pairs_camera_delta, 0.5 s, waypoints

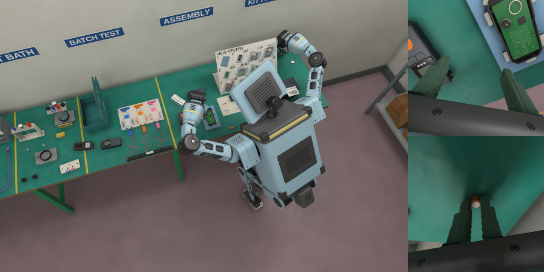R 577 -613 2234, 19 27 94, -72 -62 32, 14. L -33 -129 1920, 0 46 89, 91 37 -20, 70. Base. Camera 1733, -1 -46 -89

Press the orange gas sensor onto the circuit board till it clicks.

R: position x=+2 y=-8 z=-48 rotation rx=-0.1 ry=+1.5 rz=+2.5 grip=-4 | L: position x=+0 y=+0 z=+0 | base forward=+0 left=+0 turn_left=+0.0
